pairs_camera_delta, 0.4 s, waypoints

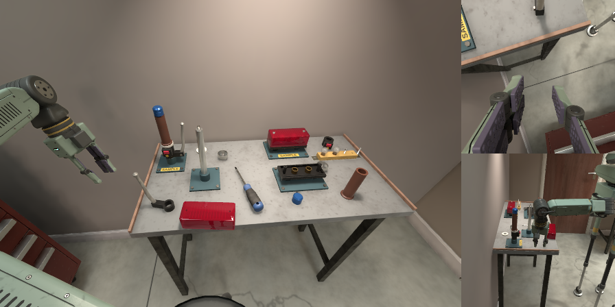R -388 57 566, 27 78 57, -23 62 -75, 35. Base. Camera 1344, 0 -76 -65

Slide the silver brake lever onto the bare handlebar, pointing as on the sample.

position x=+18 y=-14 z=+23 rotation rx=+1.0 ry=+13.1 rz=+10.4 grip=+3 | base forward=+0 left=+0 turn_left=+0.0
